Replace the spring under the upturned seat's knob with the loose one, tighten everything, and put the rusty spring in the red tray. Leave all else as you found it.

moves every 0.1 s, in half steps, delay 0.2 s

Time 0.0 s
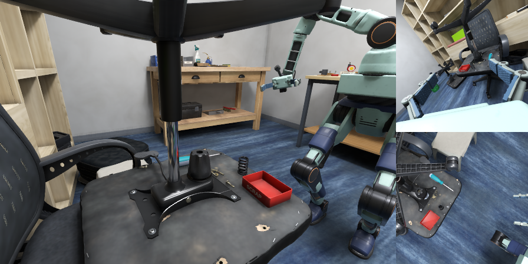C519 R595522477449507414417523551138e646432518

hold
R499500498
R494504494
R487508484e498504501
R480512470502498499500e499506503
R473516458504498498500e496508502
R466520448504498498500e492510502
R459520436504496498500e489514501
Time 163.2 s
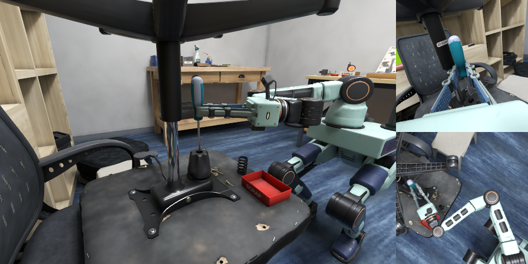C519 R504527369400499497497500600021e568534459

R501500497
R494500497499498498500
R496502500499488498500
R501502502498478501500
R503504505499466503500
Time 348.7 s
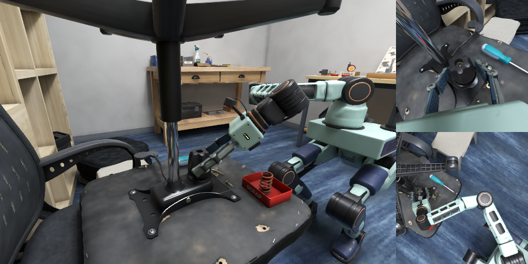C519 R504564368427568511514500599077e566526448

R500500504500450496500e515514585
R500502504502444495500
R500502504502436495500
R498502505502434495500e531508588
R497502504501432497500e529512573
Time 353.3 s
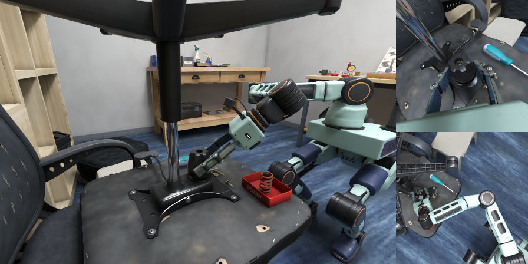C519 R504565368428568509511499599066e566525451

hold
R500500500500502500500
hold
R501500502500490500500
R501502502499474498500e505508547
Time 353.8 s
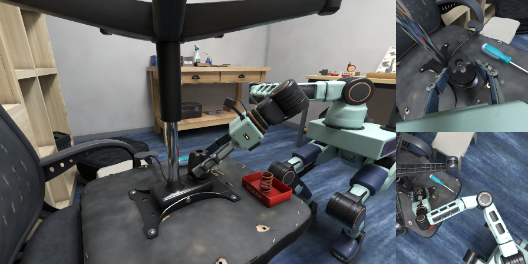C519 R504564368428568511515500599077e566525447

R500500504500460496500
R500500504502450495500
R498500505502442495500e522512593
R497502504502436495500
R499502503501434497500
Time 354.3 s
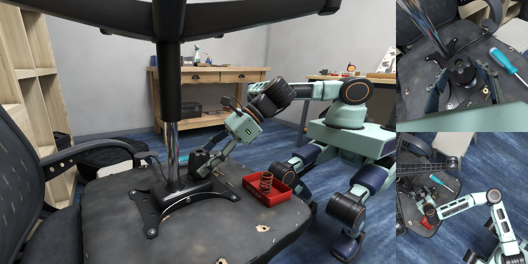C519 R504565369430570488482499598077e568526461

R500500504501432497500e530510574
R497500506501430497500
R496500505499428498500e520518537
R495500503498430501500
R495500503496432502500e500532491
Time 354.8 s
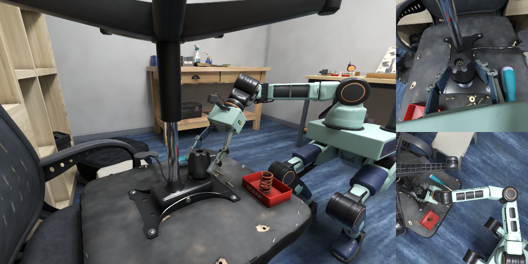C519 R503565370452572450427499568077e575529482

R496498502496436502500
R497502499496440502500
R497502499496446502500
R497502499498454501500
R498498501498466501500
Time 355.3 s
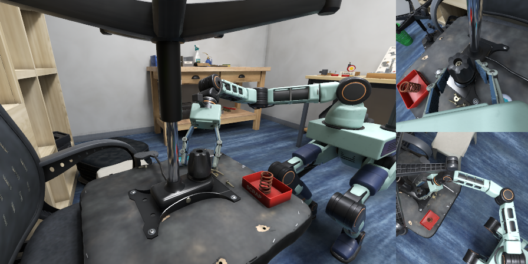C519 R502565370490569429401500514077e575535478

hold
hold
hold
R500502500500500500500
hold
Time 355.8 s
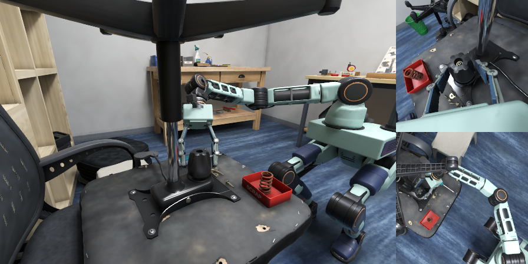C519 R502564370504568427400500495077e571534469

hold
R500500500500500500460
R500500500500500500460
R500500500500500500460
R500500500500500500460
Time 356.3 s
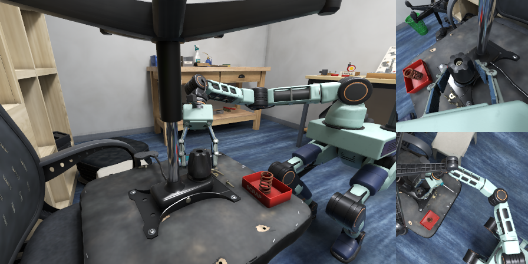C519 R502565370504568427400500494070e571534469

R500500500500500500490
R500500500500500500490
R500500500500508500490
R500500500500524500500e513514534
R500502500500538500500
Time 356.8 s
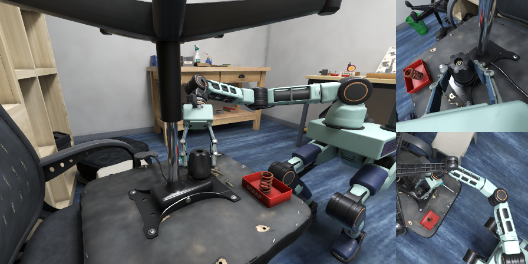C519 R502565370504568427400500495067e571534469

R501502502500546500500
R501502502500550500500
R501502502500554500500e519484544
R501502502500556500500
R502502499500560500500e505472518
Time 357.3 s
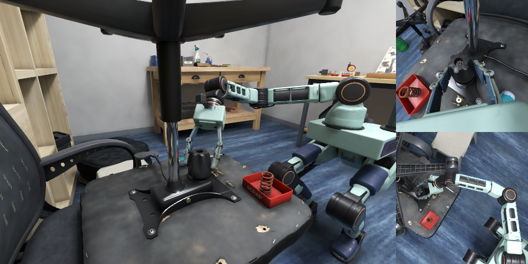C519 R503565370476569431406500533067e576535482

R502502499500562500500e494482494
R503502496500562500500
R503502496500562500500
R500502496500562500500e470490439
R500500496500560500500
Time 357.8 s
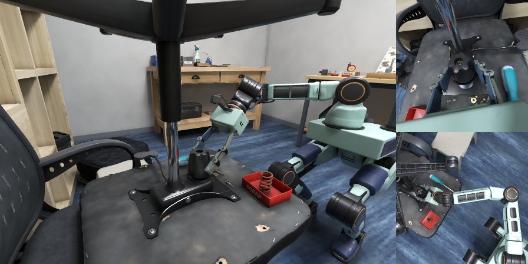C519 R503565370442568455439500579067e576529484

R498500496500560500500e469496412
R498500496498558501500
R498498496498552501500
R496498497498548501500
R496498497498542501500
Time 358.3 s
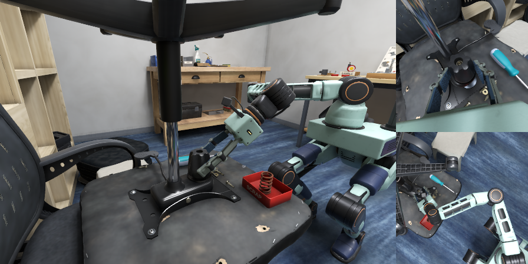C519 R504565368427568492489500599067e568527463

R497498499498532501500
hold
R496498502498504501510
hold
hold
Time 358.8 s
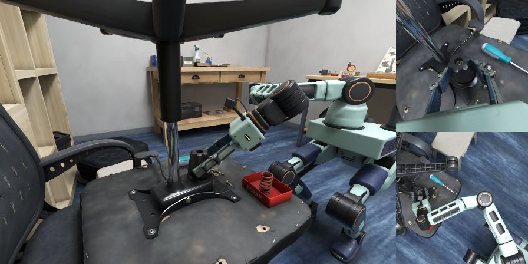C519 R504565368428568511514499599067e566525448

hold
R502502499499492498500
R501500502500476496500
R500500504502460495500
R499500503502450495500e514510583
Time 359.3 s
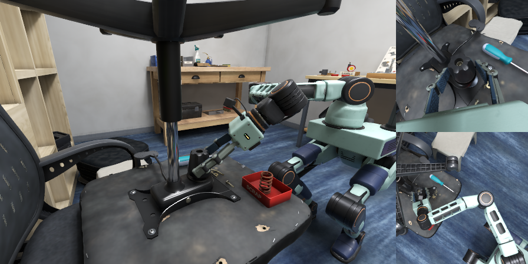C519 R504565368428569507510500600077e566525449

R499500503501442493500
R500502504501438493500
R498502505502434495500e529510584
R497502504503430496500e529516573
R497500504501430497500
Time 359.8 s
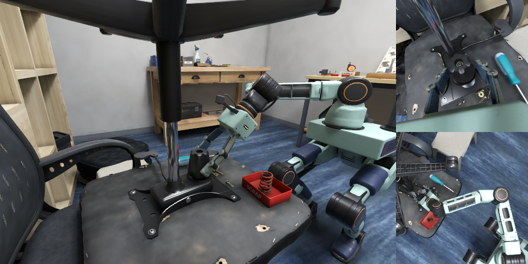C519 R504565369437573472459499591077e570527470

R496500505499430498500e520520537
R496498505498430501500
R496500502496430502500e502532495
R496500502495434503500
R497502499495440503500
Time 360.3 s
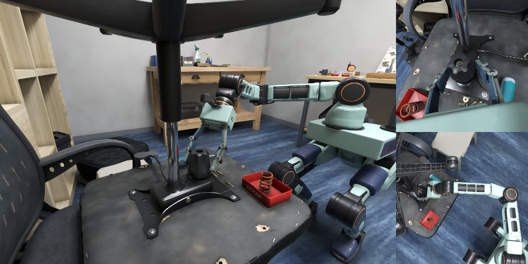C519 R503564370468573440412500547077e576531483

R497500499495446503500
R497502499496454500500
R497500499496466500500
hold
R500500500
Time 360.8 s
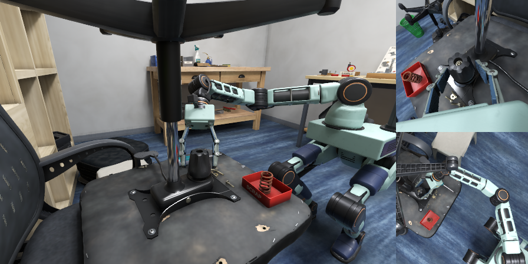C519 R502565370502569427400501498077e572535472

R500500500501500502500
hold
hold
R500500500500500500460
R500500500500500500460
R500500500500500500460
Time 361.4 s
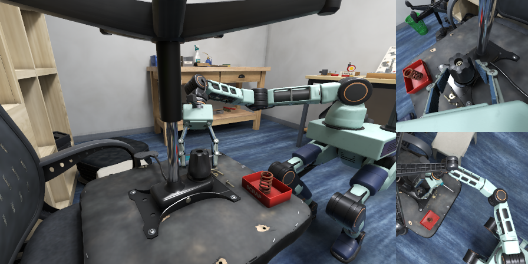C519 R502565370504568427400500494077e571535469

R500500500500500500460
R498500501500500500490
R498500501500502500490
R500502500500510500490
R500502500500524500500
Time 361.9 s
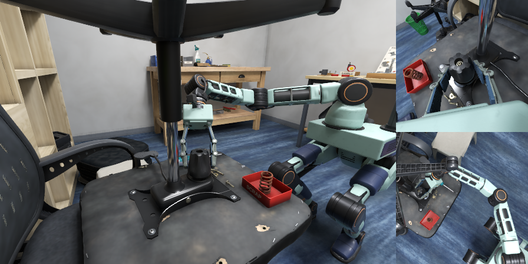C519 R502565370504568427400500494066e571535469

R501502502500538500500e523518551
R499502503500546500500
R499504503500550500500
R501504502500554500500
R503504501500558500500e513478534
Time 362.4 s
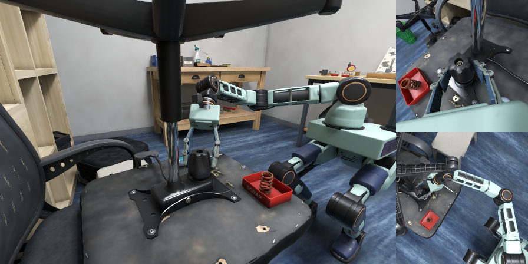C519 R502564370487568428402500518066e575537478

R502504499500560500500e507482517
R504504498500562500500
R504504498500562500500e485484476
R503504496500564500500
R501502497500564500500
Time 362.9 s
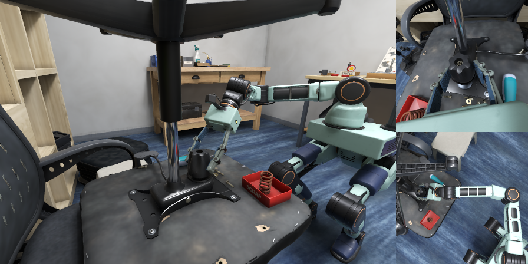C519 R503564370452569446425500566066e577531485

R501502497498564501500e468494422
R499500498498562501500
R498500496498556501500
R498500496498554501500
R498500496498550501500
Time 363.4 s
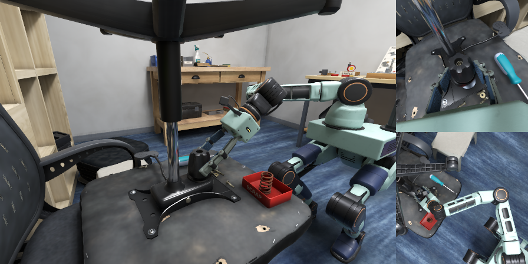C519 R504565369429568481473500596066e570529468

R496500497498544501500e489500420
R497500499498530501500
R497500499498516501500
R496500502498506501511
hold
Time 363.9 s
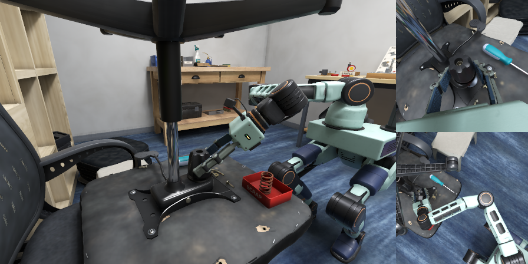C519 R504565368428568510513499599066e566527448

hold
hold
R502500499500492500500
R503500501501474497500
R499500503500458496500
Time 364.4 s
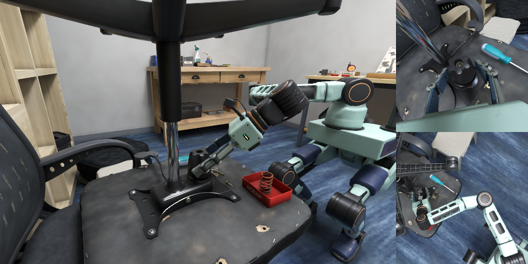C519 R504565368428568511515500599077e566527448

R498500505500450496500e515512585
R500500504502442495500
R500502504502436495500
R497500504502434495500e529514580
R497502504503430496500
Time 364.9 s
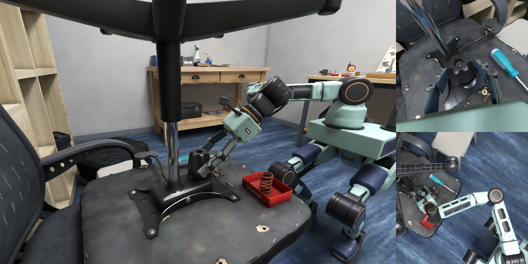C519 R504565369431571484476499597077e569528466

R497502504501430497500
R497500504499430498500e520518537
R496498505498430501500
R495500503496432502500e502530495
R495498503495434503500
